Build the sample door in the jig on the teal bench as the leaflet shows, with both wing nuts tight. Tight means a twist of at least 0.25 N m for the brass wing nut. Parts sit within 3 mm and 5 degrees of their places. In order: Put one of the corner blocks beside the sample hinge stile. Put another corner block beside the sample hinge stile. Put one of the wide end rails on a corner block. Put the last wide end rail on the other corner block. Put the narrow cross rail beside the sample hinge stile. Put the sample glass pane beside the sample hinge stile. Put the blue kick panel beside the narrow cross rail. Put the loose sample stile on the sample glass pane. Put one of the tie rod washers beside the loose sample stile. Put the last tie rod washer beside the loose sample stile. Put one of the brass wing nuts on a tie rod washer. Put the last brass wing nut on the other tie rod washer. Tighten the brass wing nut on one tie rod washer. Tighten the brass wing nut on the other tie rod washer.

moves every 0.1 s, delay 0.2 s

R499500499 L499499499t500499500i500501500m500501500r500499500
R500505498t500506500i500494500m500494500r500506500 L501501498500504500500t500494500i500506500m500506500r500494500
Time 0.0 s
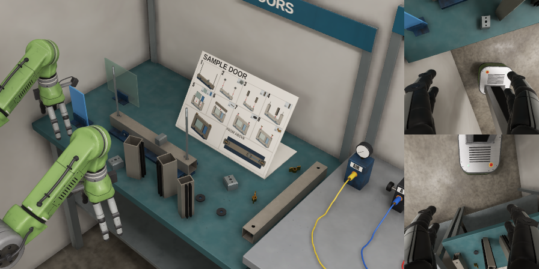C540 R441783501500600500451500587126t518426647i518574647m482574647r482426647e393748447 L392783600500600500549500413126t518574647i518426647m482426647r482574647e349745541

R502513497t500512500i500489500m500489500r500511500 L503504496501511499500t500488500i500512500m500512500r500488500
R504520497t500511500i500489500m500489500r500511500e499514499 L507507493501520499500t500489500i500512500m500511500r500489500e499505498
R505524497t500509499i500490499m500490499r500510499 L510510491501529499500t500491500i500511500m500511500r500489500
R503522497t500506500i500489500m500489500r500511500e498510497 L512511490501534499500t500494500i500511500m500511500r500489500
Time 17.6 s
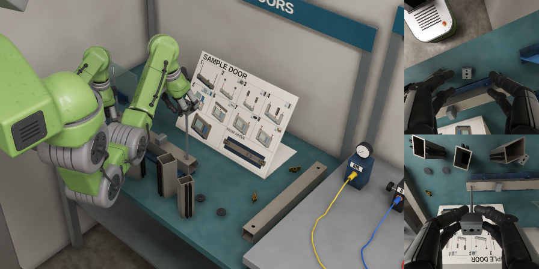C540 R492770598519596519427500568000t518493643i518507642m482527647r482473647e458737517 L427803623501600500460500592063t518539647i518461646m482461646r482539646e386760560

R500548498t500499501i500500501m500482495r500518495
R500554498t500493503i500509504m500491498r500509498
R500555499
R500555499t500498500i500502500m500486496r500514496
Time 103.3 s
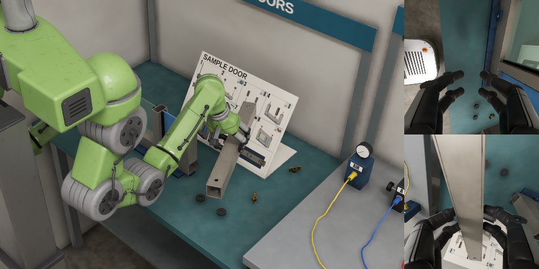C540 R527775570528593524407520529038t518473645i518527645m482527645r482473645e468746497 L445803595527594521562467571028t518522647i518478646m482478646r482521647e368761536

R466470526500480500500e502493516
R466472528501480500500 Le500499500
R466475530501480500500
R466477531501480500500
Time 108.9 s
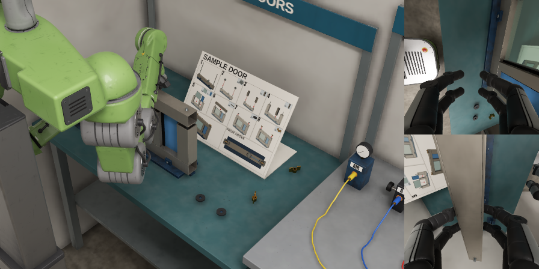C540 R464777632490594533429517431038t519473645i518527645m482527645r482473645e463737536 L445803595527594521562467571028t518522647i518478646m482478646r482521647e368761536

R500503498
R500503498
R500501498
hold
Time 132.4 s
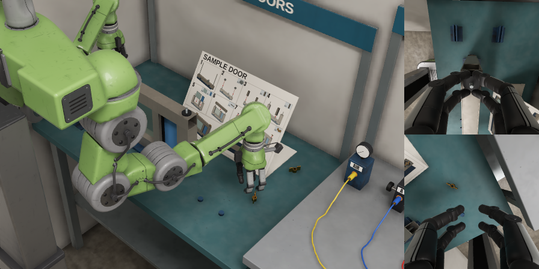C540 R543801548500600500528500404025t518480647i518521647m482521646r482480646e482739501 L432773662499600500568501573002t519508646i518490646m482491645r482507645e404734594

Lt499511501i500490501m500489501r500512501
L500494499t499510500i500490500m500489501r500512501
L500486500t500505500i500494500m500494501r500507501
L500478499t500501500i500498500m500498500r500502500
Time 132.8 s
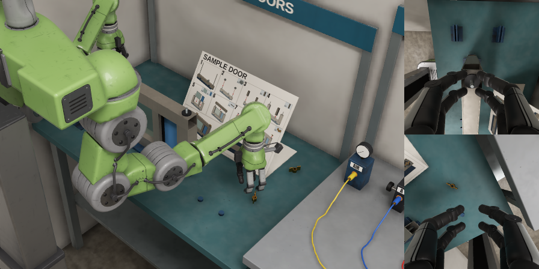C540 R543801548500600500528500404025t518480647i518521647m482521646r482480646e482739501 L431772662500600500568500573024t518520646i518480646m482480646r482520647e404733594

L499474499
L499476498
L499481499
L500489499
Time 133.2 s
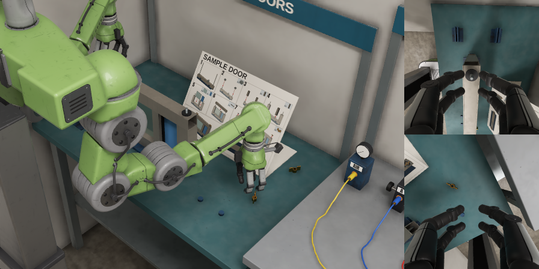C540 R543801548500600500528500404025t518480647i518521647m482521646r482480646e482739501 L431763662500600500568500573025t518520647i518479646m482479646r482521647e404726594

hold
L500498499
hold
hold
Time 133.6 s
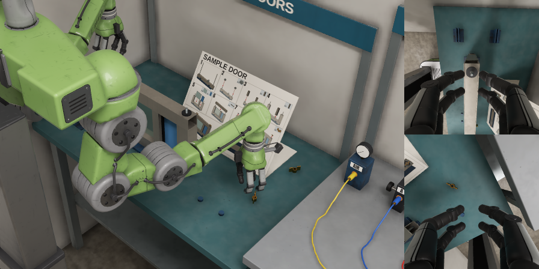C540 R543801548500600500528500404025t518480647i518521647m482521646r482480646e482739501 L432760662499600500568501573025t518520647i518479646m482480646r482521647e404724595

B502500500
B508499500
B517497500
B526496500
B534495499
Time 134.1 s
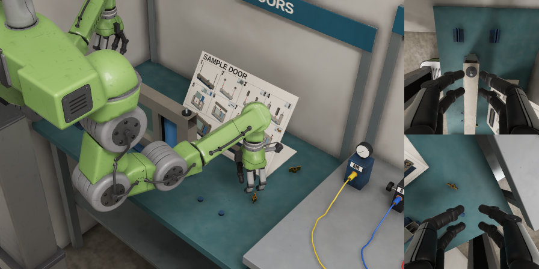C540 R545800550500600500528500404025t518480647i518521647m482521646r482480646e485739503 L433760663500600500568500573025t518520647i518479646m482480646r482521647e407724597

B542494499
B547493499
B551493500
B553493500
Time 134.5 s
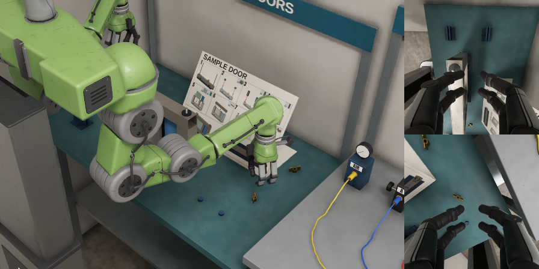C540 R556801559500600500528500404025t518480647i518521647m482521646r482480646e498739513 L445760672500600500568500573025t518520647i518479646m482480646r482521647e420724607

B554492500
L498499498 B552492499
B550493499
B546494499
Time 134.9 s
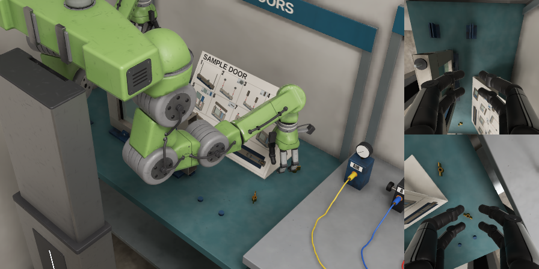C540 R574801573500600500528500404025t518480647i518521647m482521646r482480646e515739527 L463761687499600500568501573025t518520647i518479646m482480646r482521647e437724621

B541494500
B534495500
B526496500
B516498499
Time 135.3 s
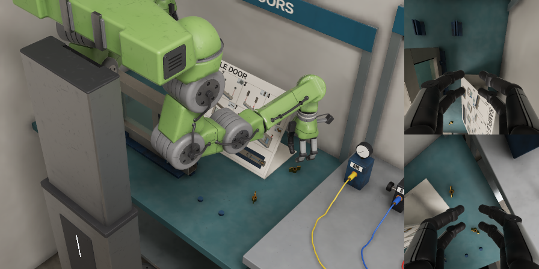C540 R590801586500600500528500404025t518480647i518521647m482521646r482480646e528739538 L479761700499600500568501573025t518520647i518479646m482480646r482521647e450724632

hold
hold
hold
hold
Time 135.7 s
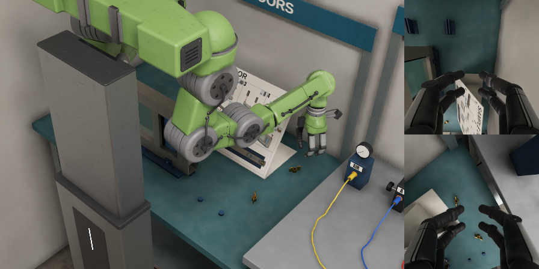C540 R593801588500600500528500404025t518480647i518521647m482521646r482480646e531739540 L482761702499600500568501573025t518520647i518479646m482480646r482521647e454724634

hold
hold
hold
hold
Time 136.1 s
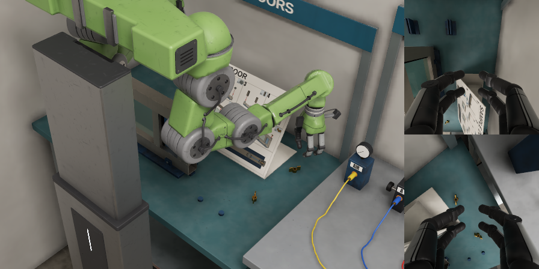C540 R593801588500600500528500404025t518480647i518521647m482521646r482480646e531739541 L481760702500600500568500573025t518520647i518479646m482480646r482521647e454724635

hold
hold
hold
R500507503502500500500
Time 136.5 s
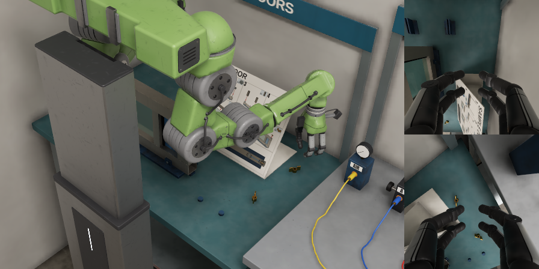C540 R593801588500600500528500404025t518480647i518521647m482521646r482480646e531739541 L482760702500600500568500573025t518520647i518479646m482480646r482521647e454724635

R501516508503500501500
R501525512507500502500
R500529515510501502500
R495531516511501502500
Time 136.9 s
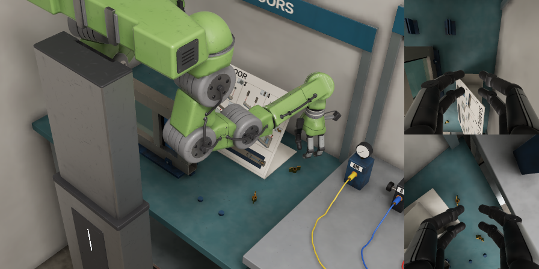C540 R593807591498600504528505404025t518480647i518521647m482521646r482480646e532742541 L482761702499600500568501573025t518520647i518479646m482480646r482521647e454724635

R490530515509500502500
R489526512506500501500
R490521509
R493516506
